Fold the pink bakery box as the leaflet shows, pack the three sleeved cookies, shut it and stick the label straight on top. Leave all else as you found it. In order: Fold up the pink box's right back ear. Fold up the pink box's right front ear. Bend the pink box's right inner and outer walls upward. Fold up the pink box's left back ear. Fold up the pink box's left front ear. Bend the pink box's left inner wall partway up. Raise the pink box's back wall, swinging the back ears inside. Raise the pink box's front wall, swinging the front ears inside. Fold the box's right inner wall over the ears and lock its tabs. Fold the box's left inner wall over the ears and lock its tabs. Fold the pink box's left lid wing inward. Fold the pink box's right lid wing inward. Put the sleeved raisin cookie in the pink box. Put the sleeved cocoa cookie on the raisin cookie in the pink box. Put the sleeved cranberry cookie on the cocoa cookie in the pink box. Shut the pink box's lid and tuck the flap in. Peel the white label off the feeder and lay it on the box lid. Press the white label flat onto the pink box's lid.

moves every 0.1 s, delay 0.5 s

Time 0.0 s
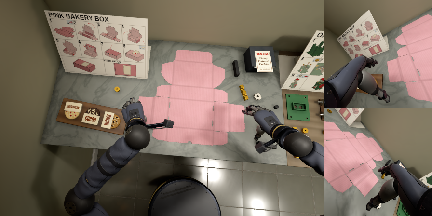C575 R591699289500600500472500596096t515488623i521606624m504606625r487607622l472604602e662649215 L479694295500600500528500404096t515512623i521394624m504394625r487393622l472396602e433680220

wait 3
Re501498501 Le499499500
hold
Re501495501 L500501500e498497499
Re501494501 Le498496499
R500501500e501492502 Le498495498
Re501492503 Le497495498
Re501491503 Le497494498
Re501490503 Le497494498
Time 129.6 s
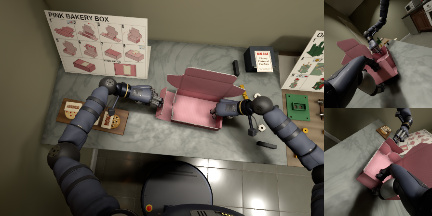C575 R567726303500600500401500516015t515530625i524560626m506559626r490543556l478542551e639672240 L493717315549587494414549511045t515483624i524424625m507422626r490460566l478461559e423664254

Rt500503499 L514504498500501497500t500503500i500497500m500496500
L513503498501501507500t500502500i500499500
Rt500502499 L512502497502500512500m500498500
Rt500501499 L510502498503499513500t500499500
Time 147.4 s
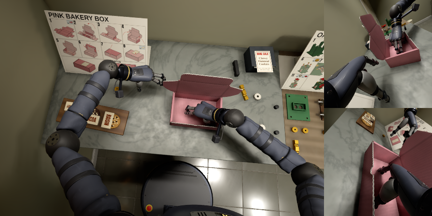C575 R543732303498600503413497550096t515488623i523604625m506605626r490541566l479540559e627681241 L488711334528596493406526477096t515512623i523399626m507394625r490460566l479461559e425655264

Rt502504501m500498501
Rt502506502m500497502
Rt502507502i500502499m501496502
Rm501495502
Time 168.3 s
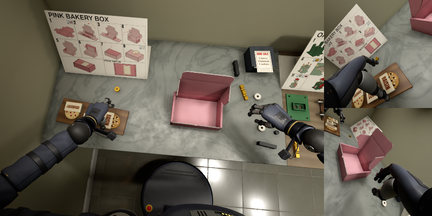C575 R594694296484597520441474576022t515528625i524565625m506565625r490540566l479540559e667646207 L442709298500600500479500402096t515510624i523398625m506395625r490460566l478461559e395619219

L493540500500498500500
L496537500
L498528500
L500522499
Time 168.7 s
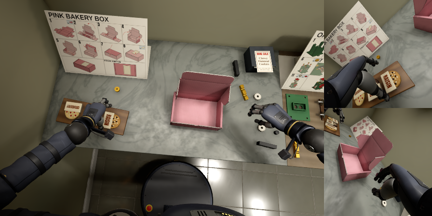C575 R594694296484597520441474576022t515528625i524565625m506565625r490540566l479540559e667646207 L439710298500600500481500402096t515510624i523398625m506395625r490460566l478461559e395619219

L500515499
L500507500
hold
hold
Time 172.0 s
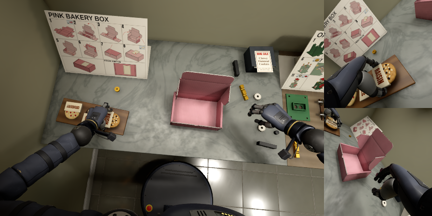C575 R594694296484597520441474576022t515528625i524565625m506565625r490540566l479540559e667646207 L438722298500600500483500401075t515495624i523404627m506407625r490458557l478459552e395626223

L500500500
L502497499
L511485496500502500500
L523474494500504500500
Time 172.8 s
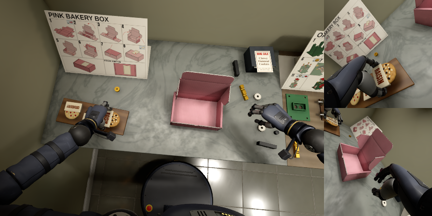C575 R594694296484597520441474576022t515528625i524565625m506565625r490540566l479540559e667646207 L439716297500600500483500402075t515495624i523404627m506407625r490458556l478458551e395623221

L555497504500513500500
L555496503500513500500
L556497500500512499500
L555498499500511499500
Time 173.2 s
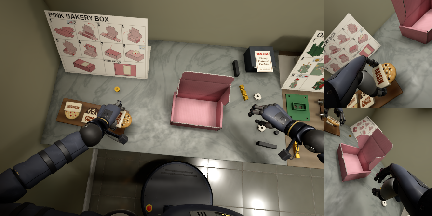C575 R594693295484597520441474576022t515528625i524565625m506565625r490540566l479540559e667646207 L453709296500600500472500404075t515495624i523404627m506407625r490458556l478458551e395624222

L555499498500509500500
L555500496500508500500
L555501495500508500500e534527534
L554501495500508500500e537523533
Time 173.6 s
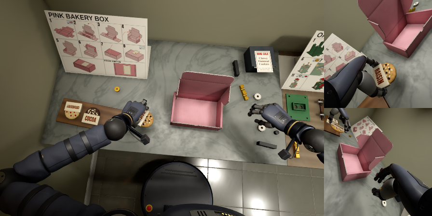C575 R594694296484597520441474576022t515528625i524565625m506565625r490540566l479540559e667646207 L480708298500600500452500412075t515495624i523404627m506407625r490458556l478458551e400637235

L550501502500506500500e538520531
L545502512500505500500
L538504527
L530508537
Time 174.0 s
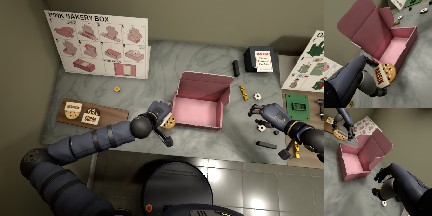C575 R594694296484597520441474576022t515528625i524565625m506565625r490540566l479540559e667646207 L504707297500600500441500420075t515495624i523404627m506407625r490458556l478458551e411651249

L520520533501500499500
L511533521
L503540509
L499540503e506512493
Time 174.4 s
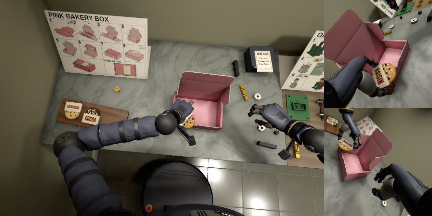C575 R594694295484597520441474576022t515528625i524565625m506565625r490540566l479540559e667646207 L525708300499600500434499425075t515495624i523404627m506407625r490458556l478458551e427660263

L499534500
L499525500500500500500t501491500m500506500
L499514500t500497500i500499500m500502500
Lt500501500m500499500
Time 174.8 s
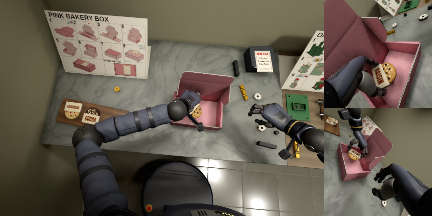C575 R594694296484597520441474576022t515528625i524565625m506565625r490540566l479540559e667646207 L533719312500600500433500425075t515495624i523404627m506407625r490458556l478458551e439664269

Lt500502500i500498499m500498500
Lt500503500m500497500
L500500500t500504500m500496500
Lt500512499i500494498m500493500r500500503l501502502
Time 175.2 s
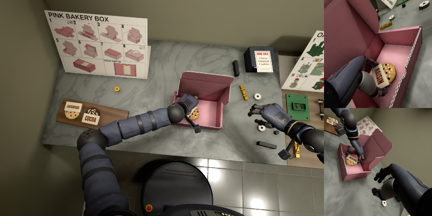C575 R594694295484597520441474576022t515528625i524565625m506565625r490540566l479540559e667646207 L533732312500600500433500426075t515495624i523404627m506407625r490458556l478458551e442669266

Lt500511500i501490497m500493500r500501504l501503503
Lt500506500i501488496m500494500r500502507l501502506
Li501490497m500498500r500500504
Li501496498m500501500r500500504l500500503
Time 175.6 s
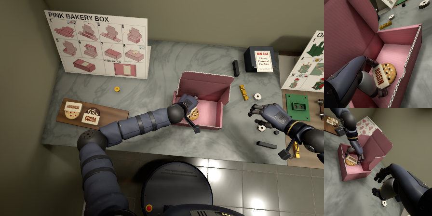C575 R594694295484597520441474576022t515528625i524565625m506565625r490540566l479540559e667646207 L532732312500600500433500425079t515498624i523404627m506404625r490458556l478458551e442669266

Ll500500502
L501496499r500500502
L504479495i500499499r500500502l500500502
L506460491t500502499i500497499m500498500
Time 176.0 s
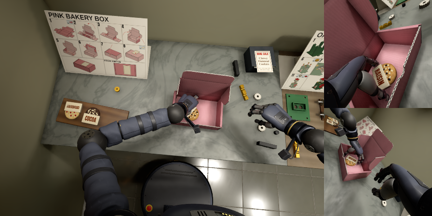C575 R594694295484597520441474576022t515528625i524565625m506565625r490540566l479540559e667646207 L532732312500600500433500425096t515509624i523397625m506396625r490459562l479461556e442670266

L506451487i500497499r500501501
L502456483i500497499
L491470473t500501500l501500500e484490498
L479485464e474493488
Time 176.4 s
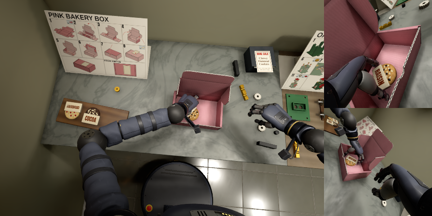C575 R594694296484597520441474576022t515528625i524565625m506565625r490540566l479540559e667646207 L533730312500600500433500425095t515508624i524398626m506398625r490459565l478461559e442669266

L468493467500498500500e467494480
L461496477500497500500e463490477
L454497490499495500500e461483475
L450498501499494500500e460477473
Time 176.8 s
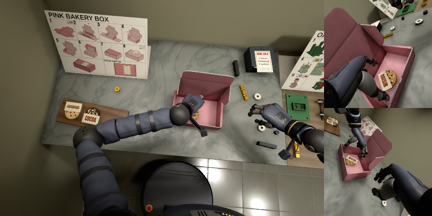C575 R594694295484597520441474576022t515528625i524565625m506565625r490540566l479540559e667646207 L534712306500600500433500425096t515510623i524398625m506396625r490460566l478461560e440665268

L448498506499493500500
L448498507500493500500
L447499506500493500500
L447499506500493500500
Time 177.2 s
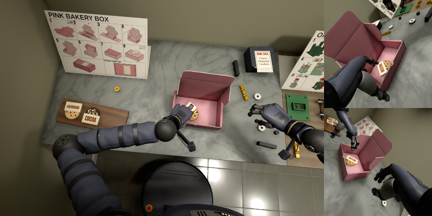C575 R594694295484597520441474576022t515528625i524565625m506565625r490540566l479540559e667646207 L523708294500600501435501424096t515510623i524398625m506396625r490460566l479461560e427661261

L447500506500493501500
L448501506500492501500
L448501505500492500500
L447502504500492500500
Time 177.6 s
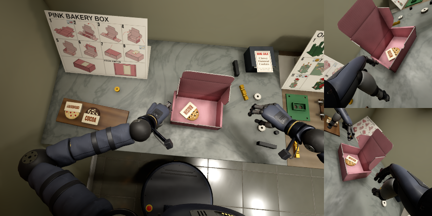C575 R594694296484597520441474576022t515528625i524565625m506565625r490540566l479540559e667646207 L498707296500600500444500417096t515510623i524398625m506396625r490460566l479461560e410651248

L447502505500492500500
L447502505499492500500
L447502505500492500500
L448502505500492500500
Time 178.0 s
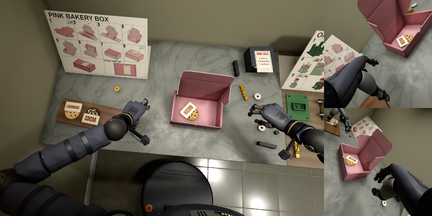C575 R594694295484597520441474576022t515528625i524565625m506565625r490540566l479540559e667646207 L475708298500600500454500411096t515510623i524398625m506396625r490460566l479461560e400638235

L448502504500492500500
L447502505500492500500
L447502505500492501500
L451501505500493501500
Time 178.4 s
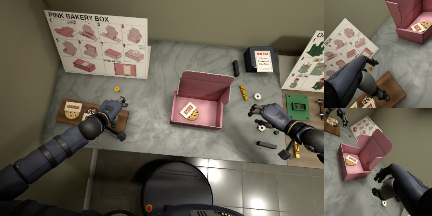C575 R594694295484597520441474576022t515528625i524565625m506565625r490540566l479540559e667646207 L452708300500600500465500406096t515510623i524398625m506396625r490460566l479461560e395626224

L469500503500496500500
L489500501
hold
hold
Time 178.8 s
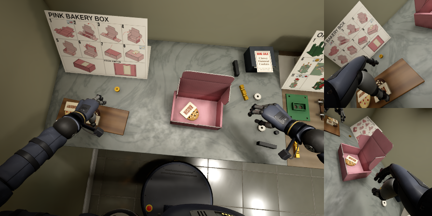C575 R594694295484597520441474576022t515528625i524565625m506565625r490540566l479540559e667646207 L429709302500600500476500403096t515510623i524398625m506396625r490460566l479461560e394618218

hold
hold
L501500499
hold
